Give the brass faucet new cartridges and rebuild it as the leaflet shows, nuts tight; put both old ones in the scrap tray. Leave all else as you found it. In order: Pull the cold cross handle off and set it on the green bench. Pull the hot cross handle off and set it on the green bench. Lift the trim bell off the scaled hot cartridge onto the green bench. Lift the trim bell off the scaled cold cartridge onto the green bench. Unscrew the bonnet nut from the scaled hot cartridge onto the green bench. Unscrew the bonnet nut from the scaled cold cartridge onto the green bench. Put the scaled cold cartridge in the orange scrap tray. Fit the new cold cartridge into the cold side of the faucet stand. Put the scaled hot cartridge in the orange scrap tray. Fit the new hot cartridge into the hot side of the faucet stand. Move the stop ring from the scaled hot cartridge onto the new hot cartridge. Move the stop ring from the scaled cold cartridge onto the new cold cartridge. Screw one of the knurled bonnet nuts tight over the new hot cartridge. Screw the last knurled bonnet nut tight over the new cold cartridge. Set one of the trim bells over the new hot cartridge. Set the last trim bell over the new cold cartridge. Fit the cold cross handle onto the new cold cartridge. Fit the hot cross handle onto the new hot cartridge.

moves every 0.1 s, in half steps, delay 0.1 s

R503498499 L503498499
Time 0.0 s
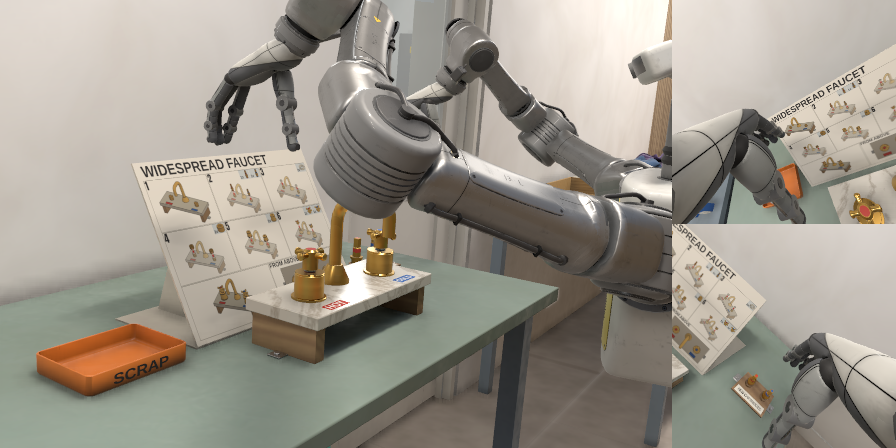C512 R542539630500600500410500543104t509490633i525612635m507613635r489613631e623531668 L473526524500600500590500457104t509510633i525388635m507387635r489387631e512519436

B499504498
B498515492
B496529484
B495543477
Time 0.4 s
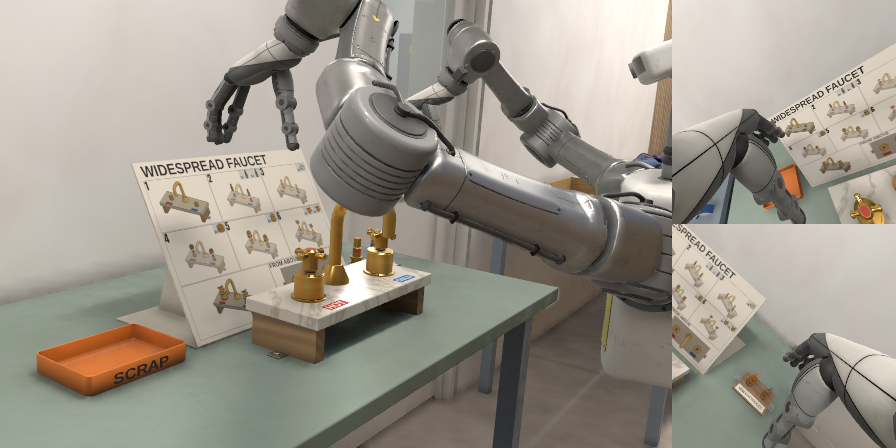C512 R543540629500600499410500544104t509490633i525612635m507613635r489613631e624531666 L473526524500600499590500456104t509510633i525388635m507387635r489387631e510519435

B493553472
B493560467
B492563465
B493562466
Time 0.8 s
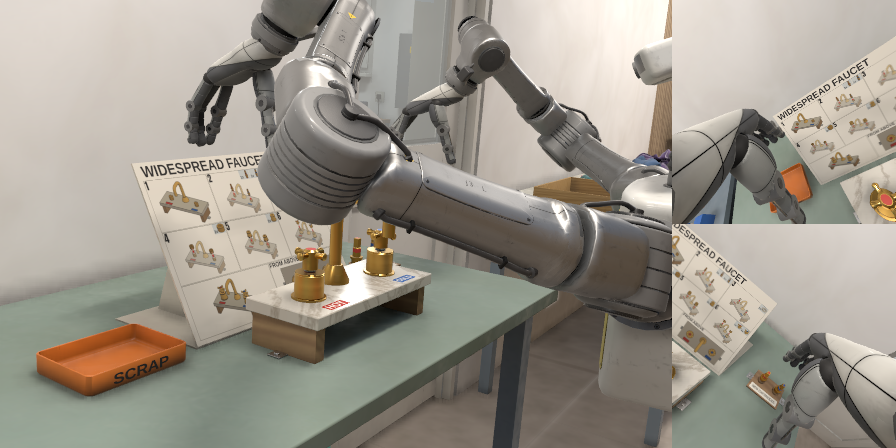C512 R545539614500600500414500551104t509490633i525612635m507613635r489613631e629531647 L466526515500600500586500448104t509510633i525388635m506387635r489387631e498519426

B493556470
B494546475
B495534482
B498519490
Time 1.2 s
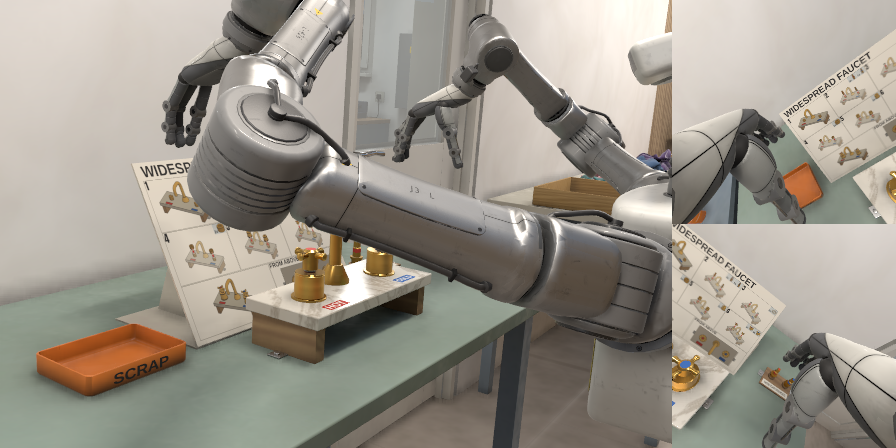C512 R546539600500600500419500559104t509490633i525612635m507613635r489613631e633531623 L459526508501600500581500441104t509510633i525388635m506387635r489387631e481519416

hold
hold
hold
hold
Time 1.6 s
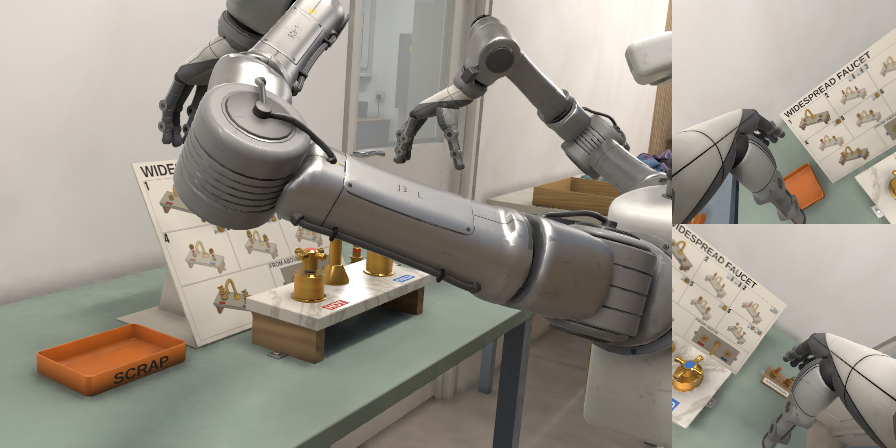C512 R547540601500600500419500559104t509490633i525612635m507613635r489613631e634531622 L459526509500600500581500441104t509510633i525388635m507387635r489387631e480519416

hold
hold
hold
hold
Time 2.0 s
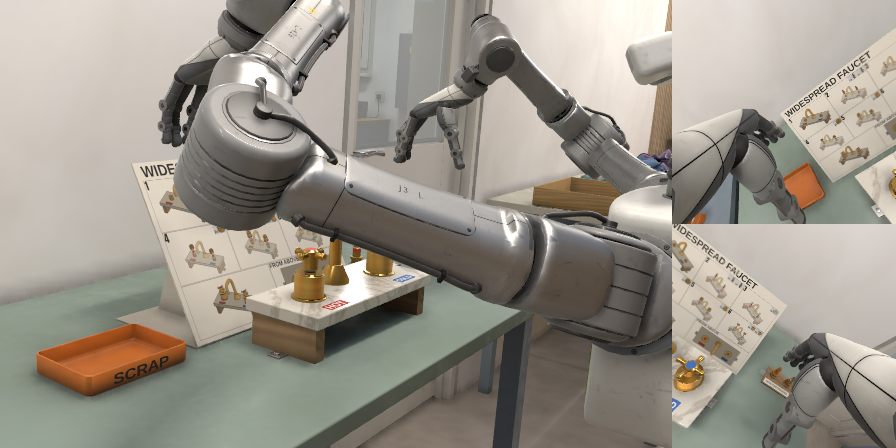C512 R547539600500600500419500559104t509490633i525612635m507613635r489613631e633531622 L459526509500600500581500441104t509510633i525388635m506387635r489387631e480519415

hold
Lr500509501
Lr499540495
Li501500500r500566467
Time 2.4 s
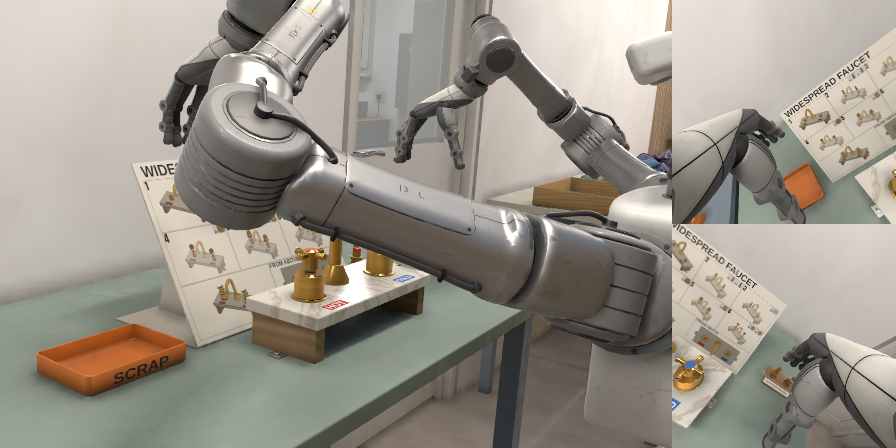C512 R547539600500600500419500559104t509490633i525612635m507613635r489613631e633531622 L459526509500600500581500441104t509510633i525388635m506387635r489394632e480519415

Lr500554446
Lr502525453
Lr501503474
hold
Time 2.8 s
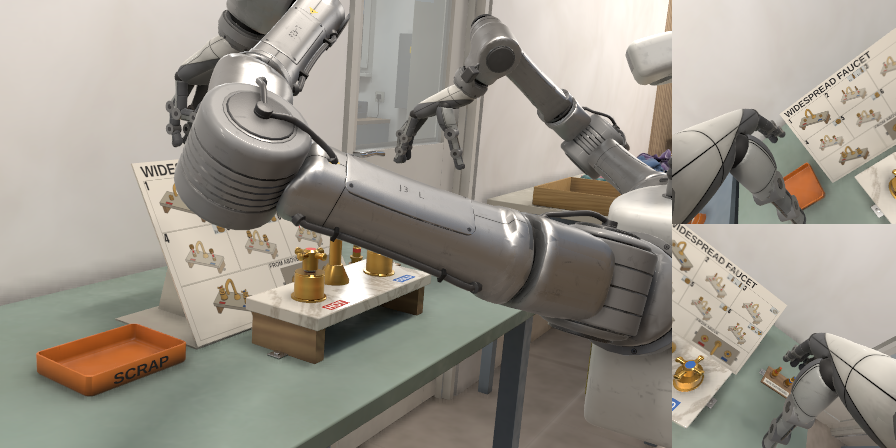C512 R547539600500600500419500559104t509490633i525612635m507613635r489613631e633531622 L459526509500600500581500441104t509510633i526388635m506387635r489457576e480519416

Lr500499496
Lr500500498
Rr500491501
Rr499460495
Ri501500500r500434467
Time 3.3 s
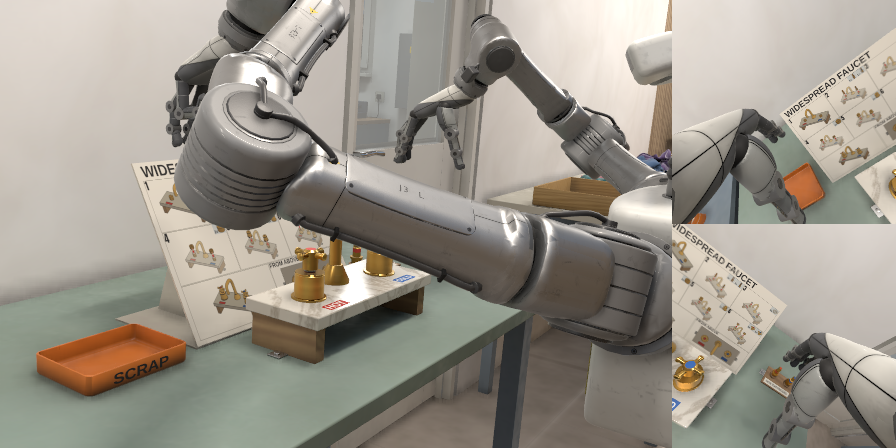C512 R547539600500600500419500559104t509490633i525612635m507613635r489611632e633531622 L459526509500600500581500441104t509510633i526388635m506387635r489457571e480519416

Rr500446446
Rr502476453
Rr501497474
hold
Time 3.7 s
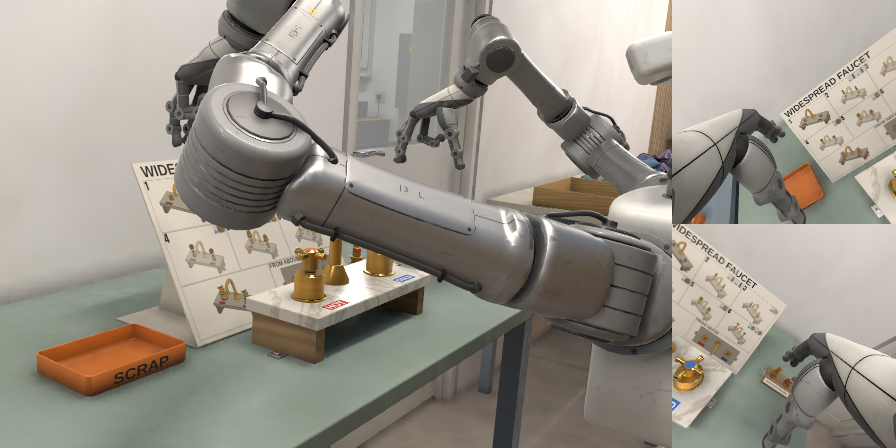C512 R547539600500600500419500559104t509490633i526612635m507613635r489543581e633531622 L459526509500600500581500441104t509510633i526388635m506387635r489457571e480519416

Rr500500496
Rr500500498
L499498502501504504500
L495496509498508512500
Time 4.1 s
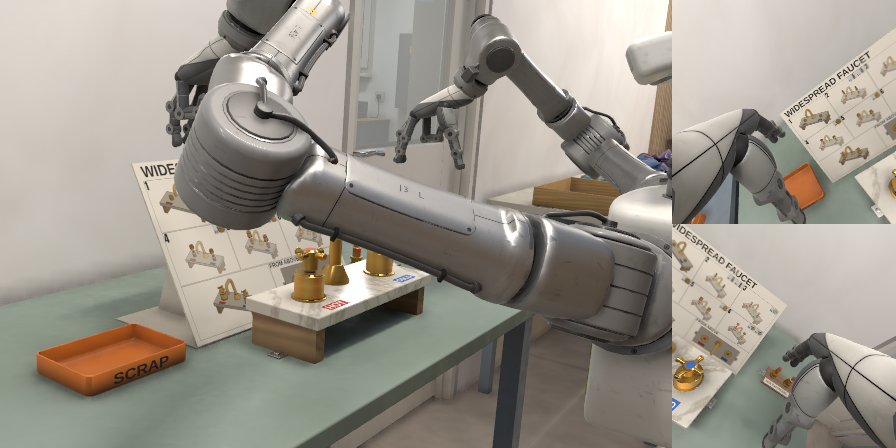C512 R547539600500600500419500559104t509490633i526612635m507613635r489543572e633531622 L459526509500600500580500441104t509510633i526388635m506387635r489457571e480519416

L490492518498514520500e499496510
L487490527497520530500e501490511
L485486533493526540500e501492511
L485482541490532549500e501490515
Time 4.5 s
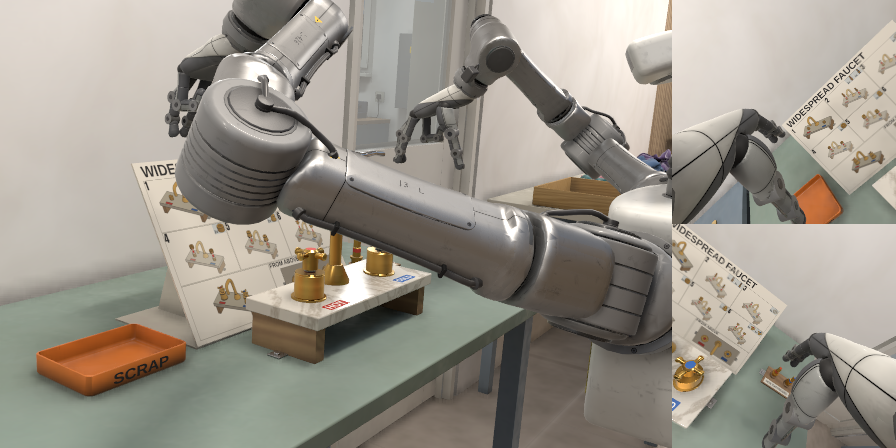C512 R547539600500600500419500559104t509490633i526612635m507613635r489543571e633531622 L455525513483599498572511432104t509510633i526388635m506387635r489457571e480518417

L488476549487540559500e501488515
L492470556482546570500e501488515
L501464563477552579500e503486518
L515460572469558589500e503486518
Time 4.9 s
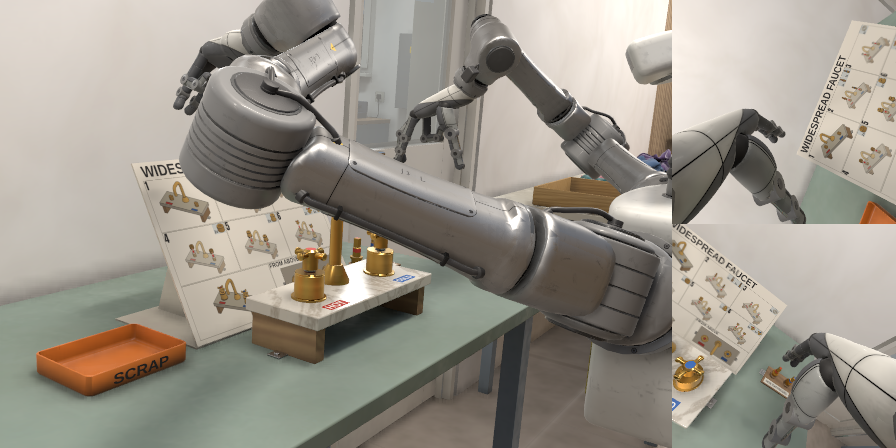C512 R547539600500600500419500559104t509490633i526612635m507613635r489543571e633531622 L451517526436577500534528410104t509510633i526388635m506387635r489457571e481514420

L532458577461564601500e506480514
L548458580456570612500e506482508
L562464575452572617500e507484498
L564472561451572619500e507488483
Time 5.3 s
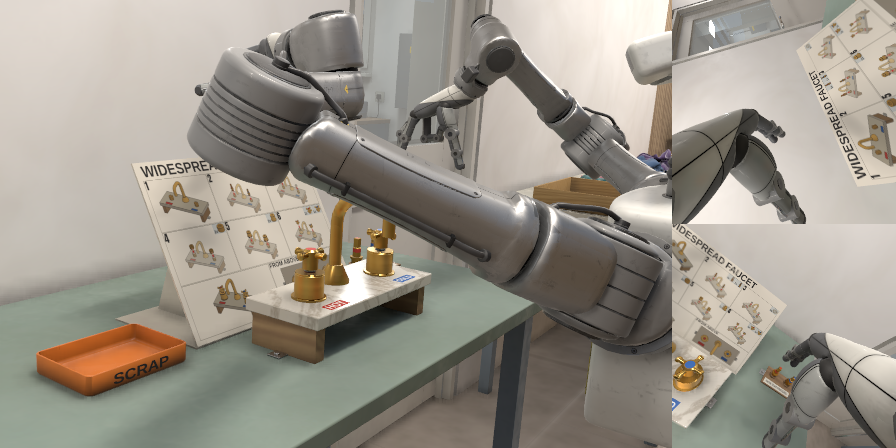C512 R547539600500600500419500559104t509490633i526612635m507613635r489543571e633531622 L457508542405525520481506402104t509510633i526388635m506387635r489457571e482511422

L557478537452568617500e509494467
L544478512457562614500e508502450
L536472486466558613500e510510436
L536462465471556621500e511518428
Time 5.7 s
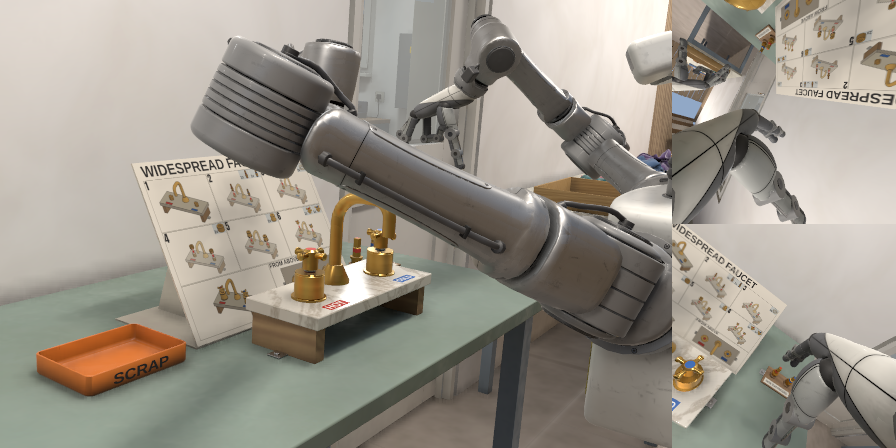C512 R547539600500600500419500559104t509490633i526612635m507613635r489543571e633531622 L469501550429466562459449425104t509510633i526388635m506387635r489457571e484508417

L553460454477552631500e511522432
L579468452481552643500e510524444
L604492458481552651500e504522461
L619518465483556656500e500518481
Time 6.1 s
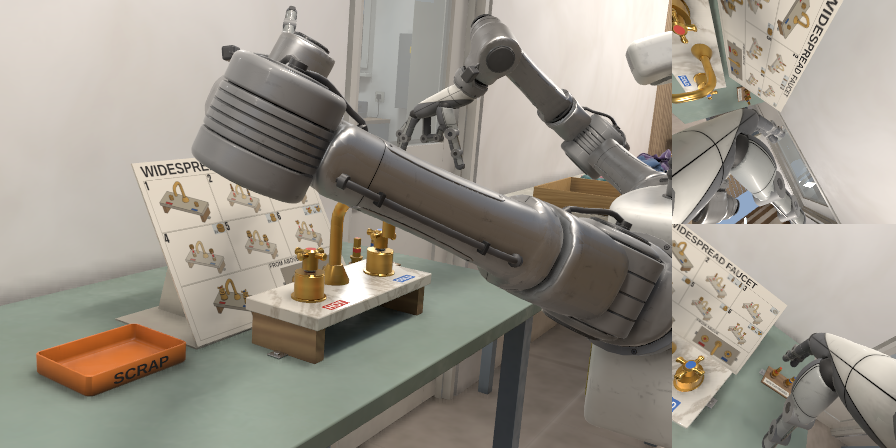C512 R547539600500600500419500559104t509490633i526612635m507613635r489543571e633531622 L489493542516447583512417445104t509510633i526388635m506387635r489457571e487512401

L615554470481558658500
L603576472478562653500
L578592473476560646500
L548598469472560638500e489496534
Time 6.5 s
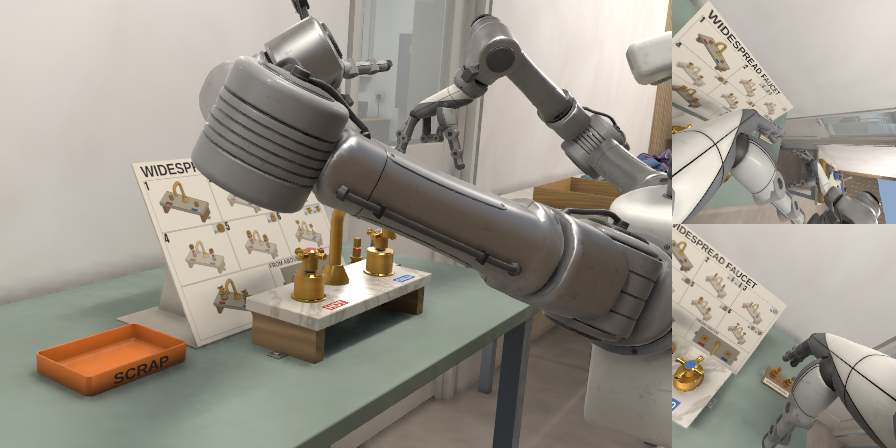C512 R547539600500600500419500559104t509490633i526612635m507613635r489543571e633531622 L510508536572503570561447440104t509510633i526388635m506387635r489457571e487513400

L519594468470556627500e487496540
L490582467468550614500e488492542
L470566469467544601500e492488539
L457550469467538588500e494488538
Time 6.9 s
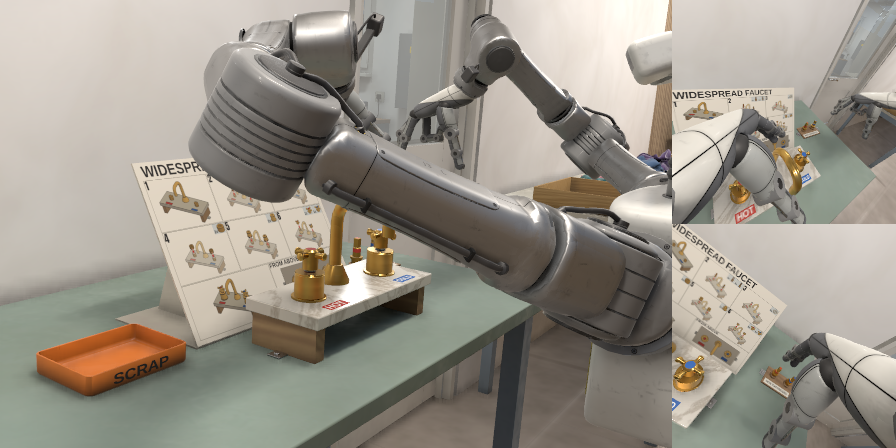C512 R547539600500600500419500559104t509490633i526612635m507613635r489543571e633531622 L510532528551580531559493420104t509510633i526388635m506387635r489457571e485511408

L454534473469532576500e495490534
L453520476473526563500e497490530
L458510480477520551500e496492526
L466502483481512538500e498494520
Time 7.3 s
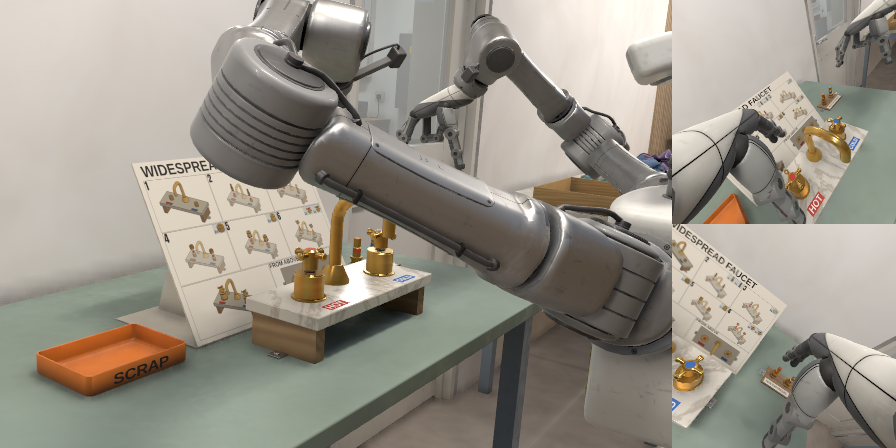C512 R547539600500600500419500559104t509490633i526612635m507613635r489543571e633531622 L500538522517598509545501411104t509510633i526388635m506387635r489457571e485509412

L475500486485508527500e499496516
L488498492491504514500e498498512
L495498496496502507500
L501498498
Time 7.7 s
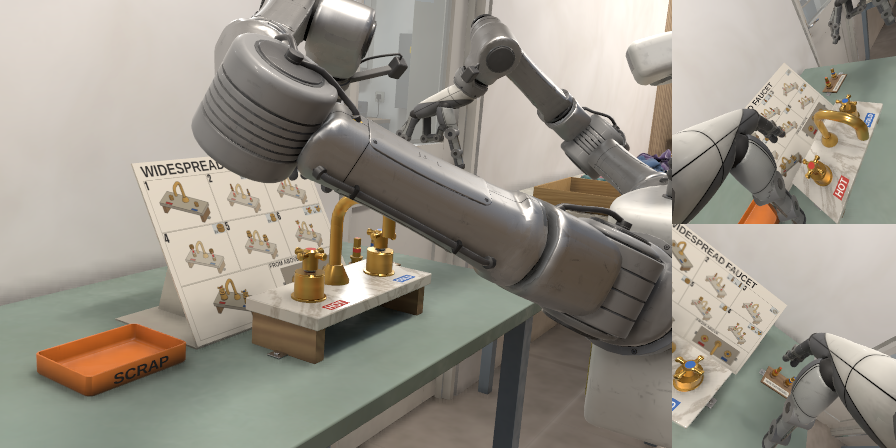C512 R547539600500600500419500559104t509490633i526612635m507613635r489543571e633531622 L494538520501600500540500409104t509510633i526388635m506387635r489457571e485508414

hold
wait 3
L503496497
L504496495
hold
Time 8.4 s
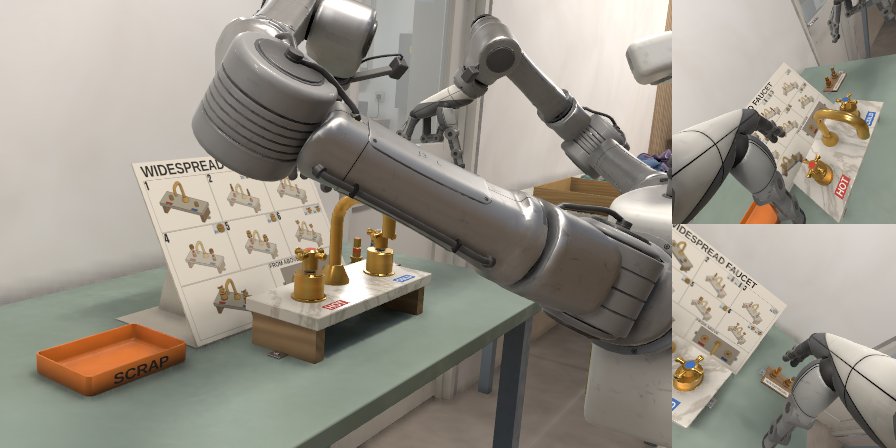C512 R547539600500600500419500559104t509490633i526612635m507613635r489543571e633531622 L494538520500600500540500408104t509510633i526388635m506387635r489457571e485508415

hold
hold
R496502492500498500500t501504501i500498501m500498500 L502502501t501496501i500502501m500502500
R492506485500494500500t501507501i500494501m500495500e496496499 L501504503503502499500t501493501i500506501m500505500
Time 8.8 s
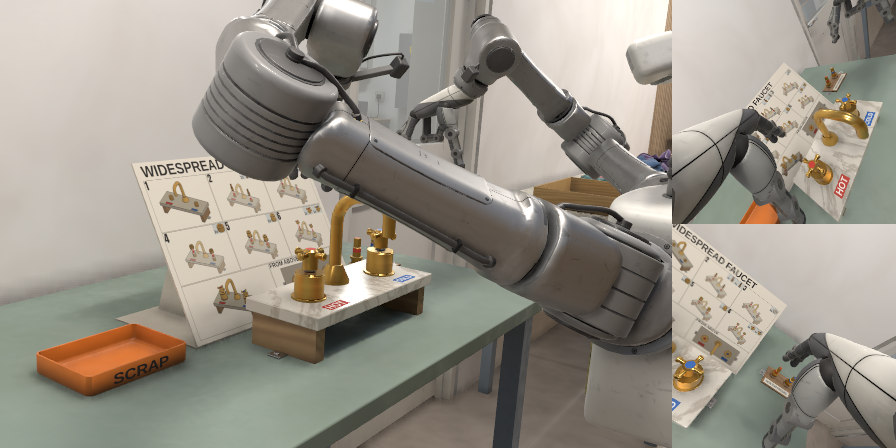C512 R547539600500600500419500559104t509490633i526612635m507613635r489543571e633531622 L494538520500600500540500408104t509510633i526388635m506387635r489457571e485508414

R485510474500488500500t501509500i500491500m500492500e499488497 L501508503503504499500t501491500i500509500m500508500
R481512469500482500500t502510500i500492499m500490500 L501512503502504501500t502490500i500508499m500510500
R477514461500476500500t502510500m500489500 L500516506500506500500t502490500i500505498m500511500
R473520460499472502500t502510500i500495499m500489500 L499520508500508500500t502490500i500505499m500511500
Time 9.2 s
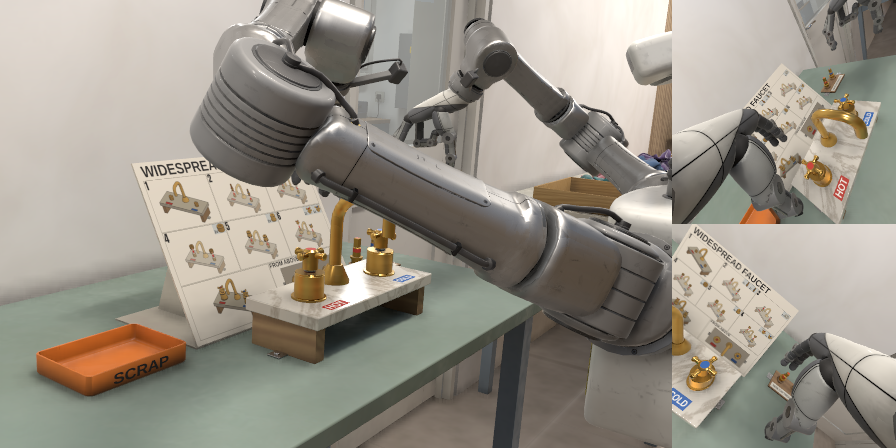C512 R543542595501600500414500551083t511502634i526601636m506602635r489543571e632529621 L495540521500600501538501407084t511498634i526399636m506398635r489457571e484509414

R471522459499468502500t502510500i500493500m500490500 L501522511500510500500t502490500i500507500m500511500
R472520457500466500500t502510500i500490500m500490500 L503524511500512500500t502489500i500510500m500510500
R474518458500466500500t501509500i500490500m500489500 L503524511500514500500t501491500i500511500m500510500
R474520458499466502500t500503500i500490500m500495500 L501526511500514500500t500497500i500510500m500505500
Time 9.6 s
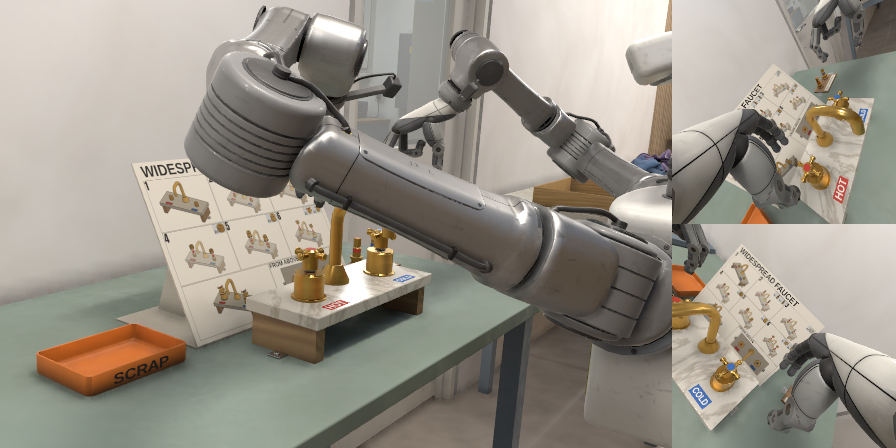C512 R537546587501600501405500530059t513515634i526591635m506589635r489543571e627533621 L494545523500600500531500405059t513485634i526409635m506412635r489457571e482512416

R474520458499464502500t500502500i500495500m500496500 L501526511502514501500t500498500i500505500m500504500
R472520457497464501500t500499500i500500501m500499500 L501526511502514501500i500501500
R472520457498466499500t500507499i500498500m500495499r500500499 L501522511500512500500t501489499i500504500m500506499r500500498
R472520457500470500500t500501500i500498500m500499500r501500500 L501520511500510500500t500499500i500502500m500501500r500500501
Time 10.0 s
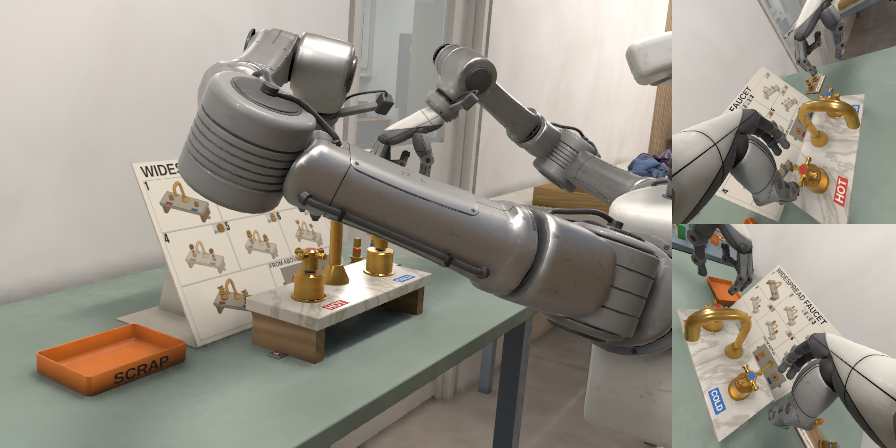C512 R531551578500600500400500505051t513517634i526586636m506583635r489543571e620538621 L494551526500600501521500402049t513482634i526416635m506417635r489457571e481516418

R475518460500474500500t500503500m500498500r501500500 L501518509500508500500t500495500i500504500m500503500r500500499
R478516465499480502500t500498501i500499500m500502501r500500501 L501514504t499505500i500499500m500498500r500500501
R483512474499486502500t500499500m500501500 L501510503500502500500
R491508482499490502500 L501506503500502500500
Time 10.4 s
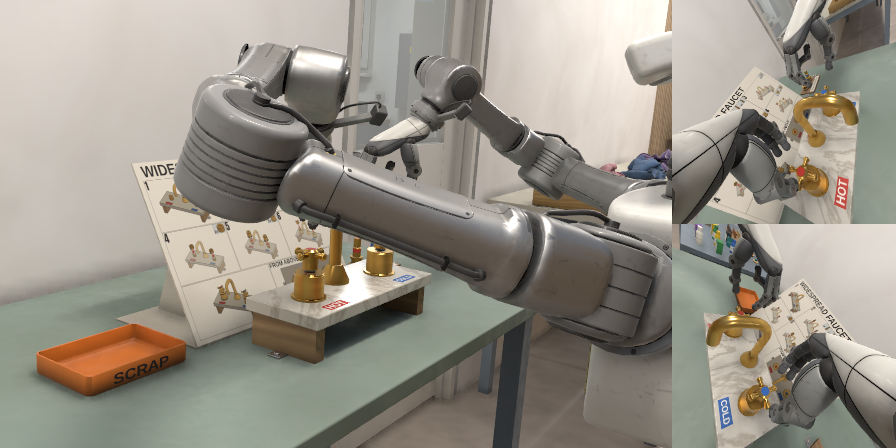C512 R525555571500600500401500488047t513520634i526583636m506582636r490543571e612542620 L494555528500600500516500401044t514479634i526418635m506419635r489457571e479519419

R497502491 Lt500501500
R499500496 L502500501
R501498498500500500500
hold
R503500499 L503500499
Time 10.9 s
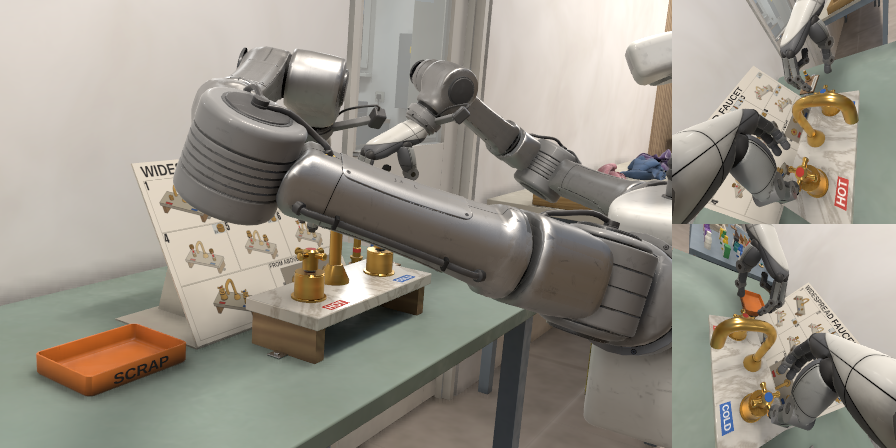C512 R524555569500600500401500485047t513519634i526583636m506582635r489543572e610544619 L494555528500600500516500401048t513481634i526417635m506418635r489457571e479519420

R502508501 L503506499502502501500
R499516502500498500500 L502516501
R500532500500496500500 L502532501500504500500
R500546500500494500500 L502548501500506500500e494520500
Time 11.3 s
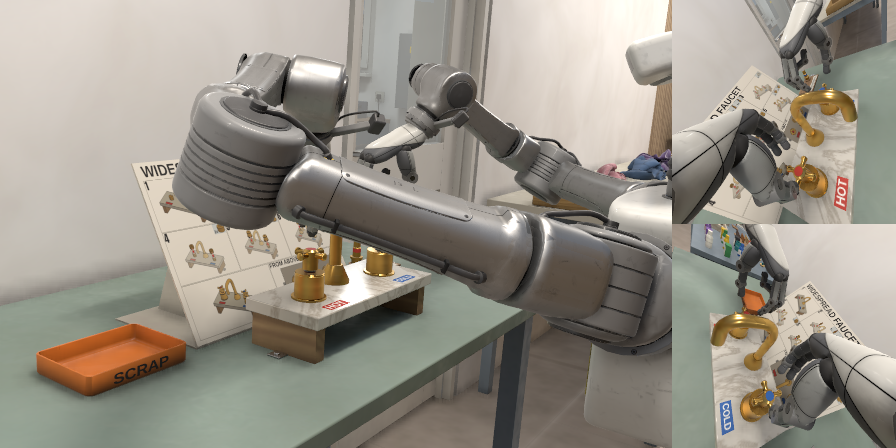C512 R524559569500600500401500483047t513519634i526583636m506582635r489543572e611546620 L494559528500600501514501401048t513481634i526417635m506418635r489457571e478521420

R503554499 L502556501
R503554499t500502500i500498500m500498500 L503552499t500498500i500501500m500501500
R503542499t501505500i500495500m500495500 L503540499t501495500i500505500m500504500
R503526499i500495500 L501526498
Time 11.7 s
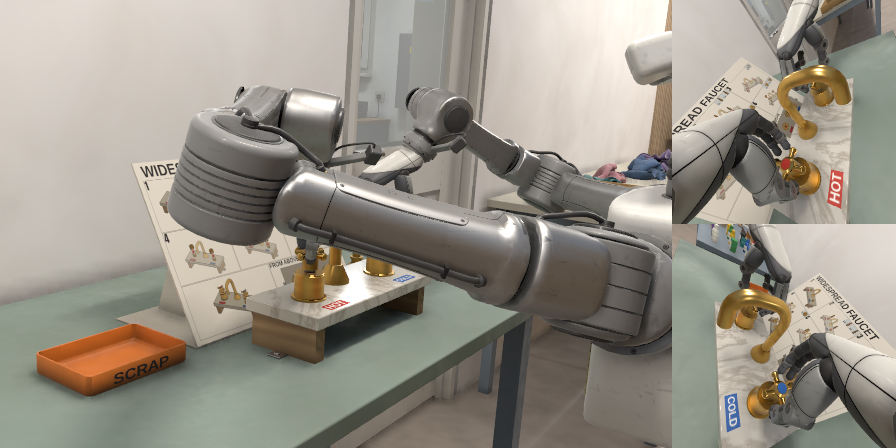C512 R524570570500600500402500481043t514521634i526580636m506580635r489543572e613552620 L494570528500600501512501401044t514479634i526419635m506419635r489457571e477525419

R503512499t501504500i500495500m500495500 L503512499t501496500i500505500m500504500
Rt501503500i500495500m500495500 Lt500497500i500504500m500504500
Rt500503500i500494500m500495500 Lt500497500i500504500m500504500
Rt500503500i500494500m500495500 Lt500497500i500504500m500504500
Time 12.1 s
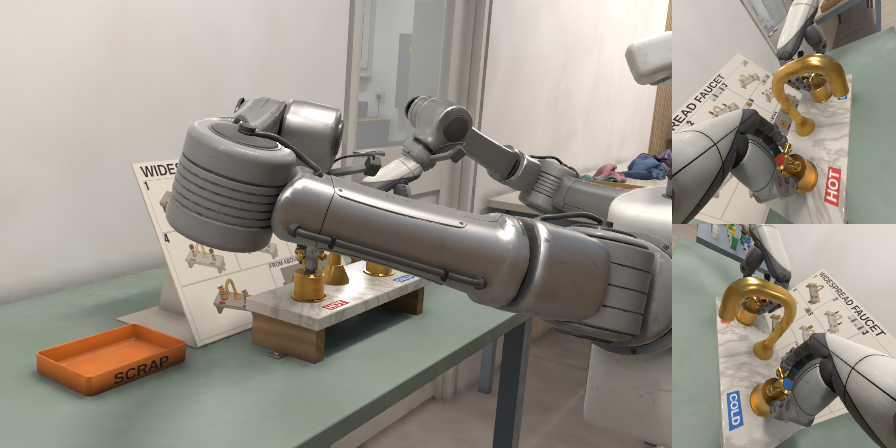C512 R524572569500600500402500481033t514525634i526574636m506574635r489543572e613553621 L494572528500600501512501401035t514475634i526424635m506424635r489457571e477526419

Rt501503500i500494500m500495500 Lt500497500i500504500m500504500
Rt501504500i500494500m500495500 Lt500497500i500504500m501504500
Ri500494500m500495500 L501496498t501497500i500505500m501504500
R503496499t501504500i500499499m500495500 Lt501497500i500505500m500504500
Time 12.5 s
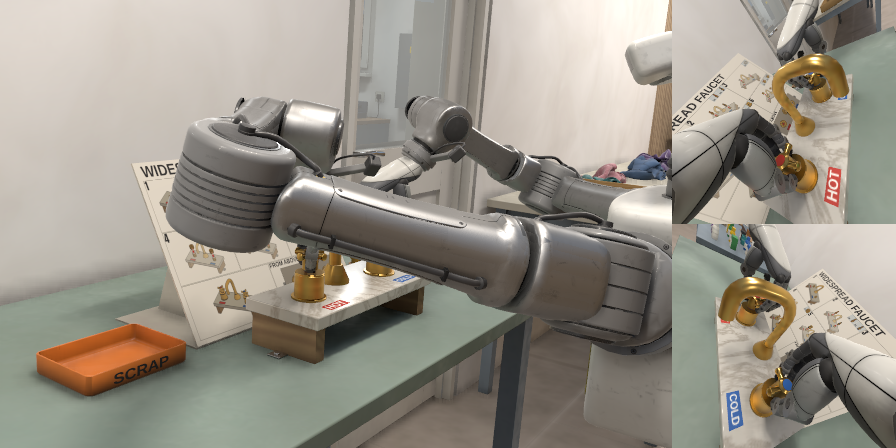C512 R524572570500600500402500481022t515529634i526567636m506567635r489543572e613553620 L494571528500600501512501401025t515471634i526430635m507430635r489457571e477526419

Rt500499500m500495500 Lt501497500i500505500m500504500
Rm500495500 L503496499t501497500i500499500m500504500
R503494499t500501500m500499499 Lt500501500m500504500
Rt501508499i500497500m500497498r500500499 L503494499m500505500
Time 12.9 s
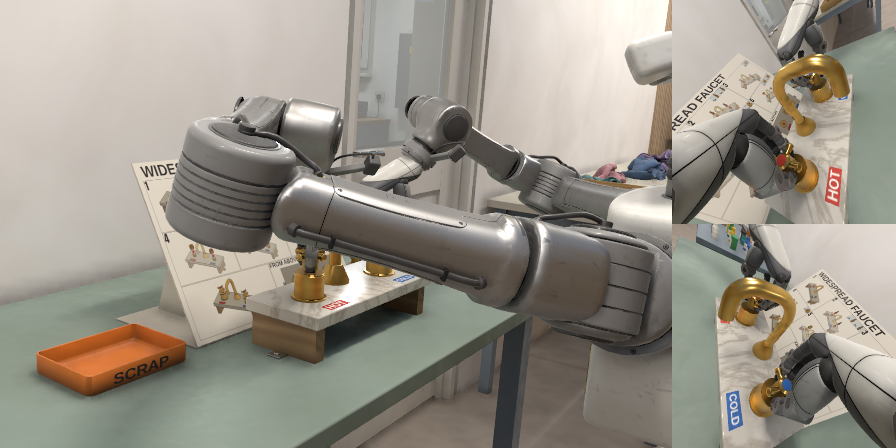C512 R524571570500600500402500481021t515529634i526567635m506564636r489543572e613553621 L494571528500600501512501401021t515469634i526432636m507433635r489457571e477526419

Rt501515497i499494499m500494497r500500497 Lm500505500
Rt501518495i499492498m500492496 Lt500496499i500502499m500501499
Rt501516495r500500497 L503498499t501491499i499505499m499503498r500500498
R501496496t501517495i499491497m499491496r500500497 Lt501489498i499505499r500500497
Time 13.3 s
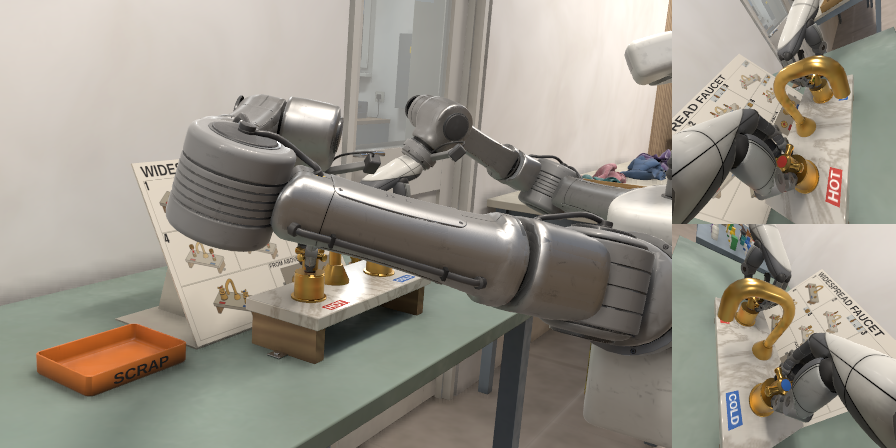C512 R524571570500600500402500482017t516532634i526566635m507564635r489543569e613553621 L494571528500600501512501401021t515470634i526431635m507435636r489457571e477526419

R501494496t501516495r500500497 L503496499t501488497i499505499m499505497r500500497
R501486496t501516496r500500497 L503488499t501489497m500506497r500500497
R503476497t501517495m500492497r500500497 L503476499t501487496i500506498m500507497r500500497
R503464497t501517495i499493498r500501497 L503464499t501486496m500507497r500500497
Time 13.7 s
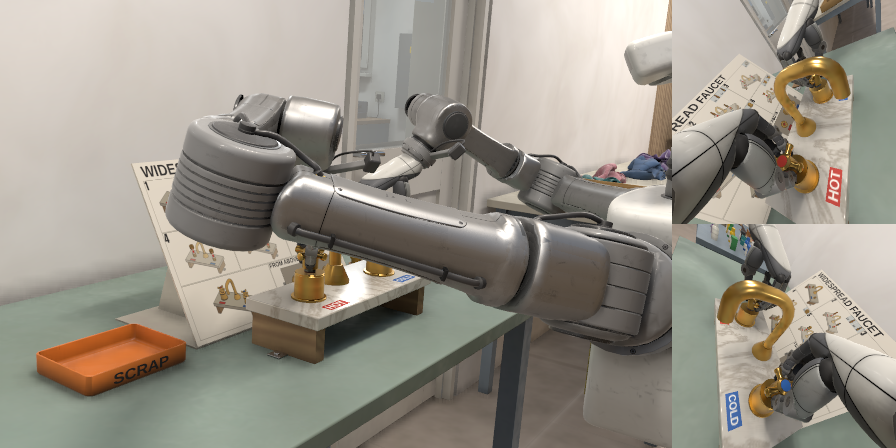C512 R524569570500600500402500481016t515531634i526565635m506563635r489544564e613552620 L494569528500600501512501401017t516468634i525433635m507436635r489457567e477525419

R503456499t501518495r500501497 L503456499t501484495i499507498m500508497r500499497
R506452500500502500500t501518495 L502452494500498500500t501483495r500499497
R513456504500504500500t501517495r500501498 L500456485500496500500t500484495r500499497
R528474511500508500500t501517495 L497474470500492500500t500484496m499508497r500499497
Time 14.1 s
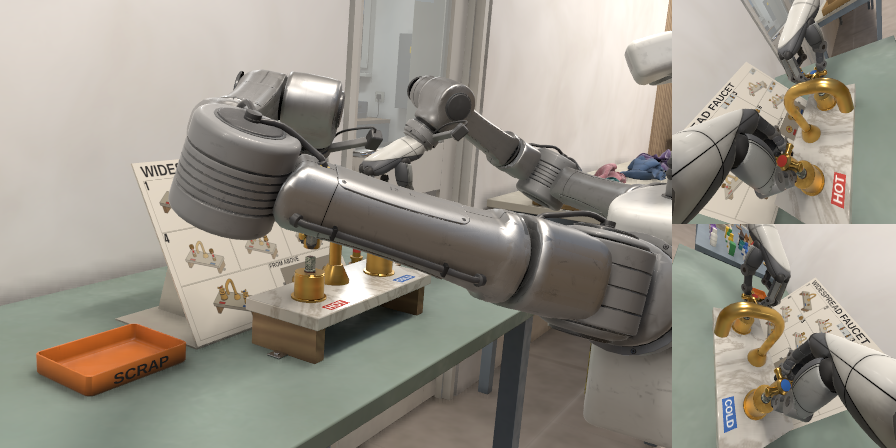C512 R525561570500600500402500483016t515532634i526565635m507563635r489545561e612547620 L494560527500600501513501401017t516467634i525434635m507436635r489455563e479522418

R542498520500512500500t501517495r499502499 L496498455499488502500t500484496e512490458
R558526527500520500500t501517495 L495526437499482502500t500484496r500499499
R569544533500526500500t501517495 L492544426500476500500t500484495r500498499
R575556535501530498500t501517495 L491558417499470497500t500484495
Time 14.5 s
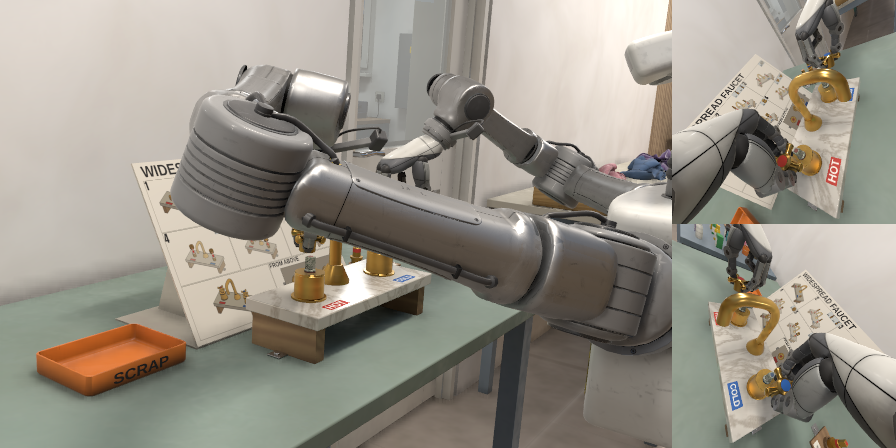C512 R534563574500600500400500493016t515532634i526565635m507563635r489547560e621547622 L492563518499600501523501403017t516467634i525434635m507436635r489454561e481521410

R578562538501534498500t501517495 L488564414498466499500t500484495
R576570537501538498500t501517495 L489568417498466499500t500484495
R573576534500538500500t501517495 L490574421498466499500t500484495
R564580529500534500500t501517495e577520495 L493582430498466499500t499484495
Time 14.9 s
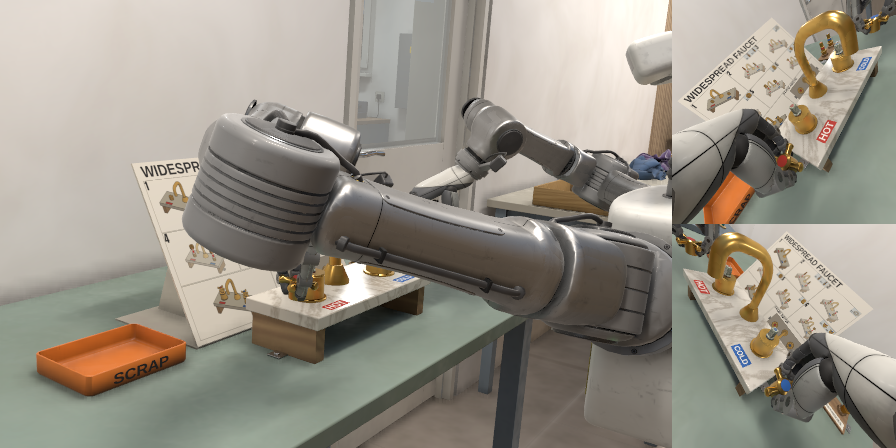C512 R549577582500600500402500518016t515532634i526565635m507563635r488547560e642549624 L490577501500600501545501411017t516467634i525434635m507436635r489453560e486523393

R553584525501530498500t501517495i498492498e563524495 L493586443500470500500t499484495
R536582518501524498500t501517495 L495580463500476500500t499484495
R520572509501518498500t501517495m500493497 L499570479497482501500t499484495
R510552503501510498500t501517495i499492497 L501552492497490501500t499484495
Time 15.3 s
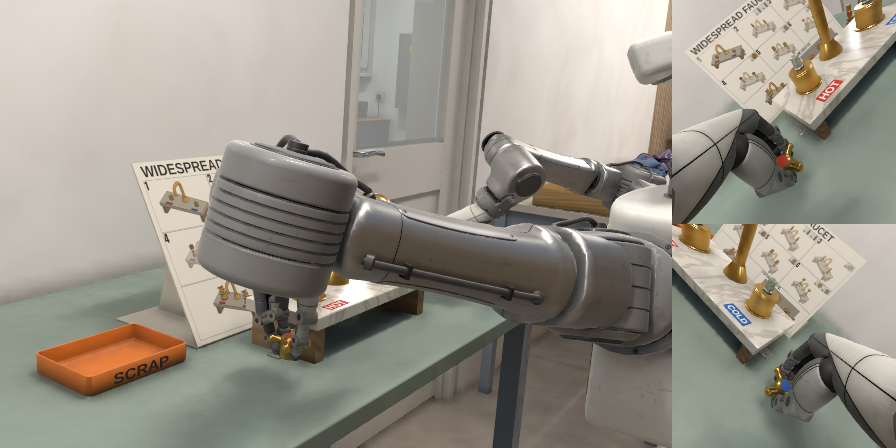C512 R558594586500600500407500537016t515532634i525565635m507563635r488547560e656553622 L488594490501600501562501422017t516467634i525434635m507436635r489453560e490527385

R504536501500504500500t501517495 L501536496t499484495
R503520499t501517495 L503522497t499484495
R503512497t501517495 L503512497t499484495e496502505
Rt501517495 Lt499484495e498496506
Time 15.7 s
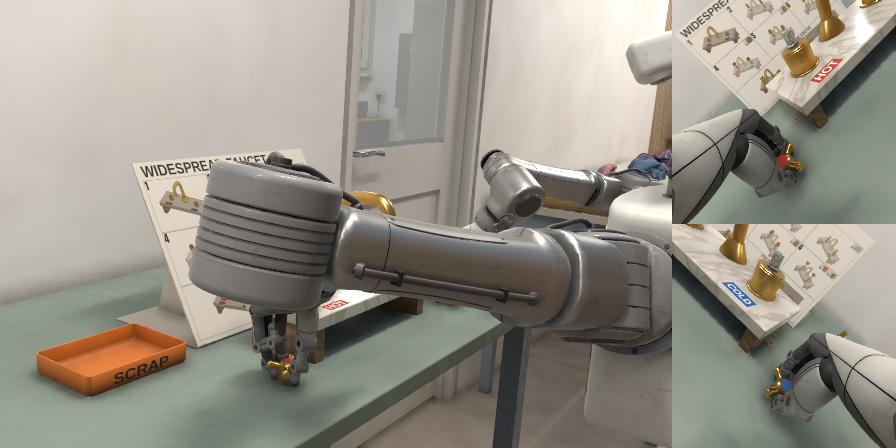C512 R559601587500600500408500540016t515532634i526565635m507563635r488547560e657557622 L488601490500600500564500423016t516467634i525433635m507436635r489453560e488530386

Rt501517495 Lt498485495
Rt501517495 Lt498485495
Rt501517495 Lt498485495
Rt500513496i499494498m499494498 L503504499t498488497i500505499m500506498
